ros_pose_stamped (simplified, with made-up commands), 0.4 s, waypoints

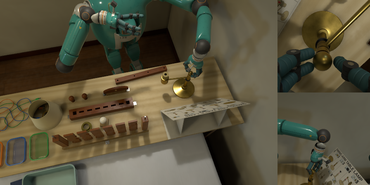R 390 -53 545, 57 82 -7, 79 -52 32, 126, tips 0 -75 146, 12 74 147, -12 74 147. L 582 193 218, -1 0 -100, -94 -35 1, 26, tips 0 22 145, 12 -21 146, -12 -21 147. Base. Camera 983 -357 1217, -38 20 -90, 45 89 0
right_pose: {position: {x: 0.3895, y: -0.0531, z: 0.5452}, orientation: {x: -0.586, y: -0.438, z: -0.647, w: 0.214}}
right_gripper: {position: 0.1261}
right_thumb: {thumb_x: 0.0000, thumb_y: -0.0749, thumb_z: 0.1456}
right_index: {index_x: 0.0115, index_y: 0.0736, index_z: 0.1467}
right_middle: {middle_x: -0.0115, middle_y: 0.0736, middle_z: 0.1467}
left_pose: {position: {x: 0.5822, y: 0.1933, z: 0.2177}, orientation: {x: 0.822, y: -0.570, z: -0.002, w: 0.002}}
left_gripper: {position: 0.0263}
left_thumb: {thumb_x: 0.0000, thumb_y: 0.0224, thumb_z: 0.1455}
left_index: {index_x: 0.0115, index_y: -0.0206, index_z: 0.1462}
left_middle: {middle_x: -0.0115, middle_y: -0.0214, middle_z: 0.1469}
base: {forward: 0.0000, left: 0.0000, turn_left: 0.000}

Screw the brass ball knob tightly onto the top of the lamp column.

right_pose: {position: {x: 0.3892, y: -0.0531, z: 0.5454}, orientation: {x: -0.586, y: -0.438, z: -0.648, w: 0.213}}
left_pose: {position: {x: 0.5833, y: 0.1920, z: 0.2177}, orientation: {x: 0.992, y: -0.125, z: -0.001, w: 0.003}}
left_gripper: {position: 0.0285}
left_thumb: {thumb_x: 0.0000, thumb_y: 0.0228, thumb_z: 0.1454}
left_index: {index_x: 0.0115, index_y: -0.0220, index_z: 0.1462}
left_middle: {middle_x: -0.0115, middle_y: -0.0229, middle_z: 0.1469}
base: {forward: -0.0001, left: 0.0000, turn_left: 0.000}
